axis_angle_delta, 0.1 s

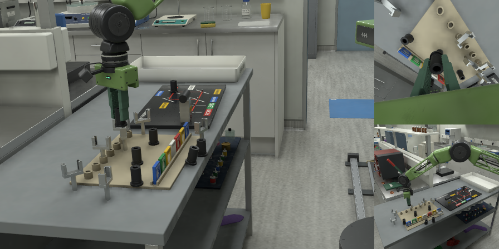R 1075 289 143, 1 0 -100, 54 -84 1, 24. Base. Camera 1196 1564 546, -21 -92 -32, -97 24 -6

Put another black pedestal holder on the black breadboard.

position: -2.9 -4.6 0.0; rotation: -0.38 0.92 -0.04 0.3; gripper: 1.4
base: 0.0 0.0 0.0
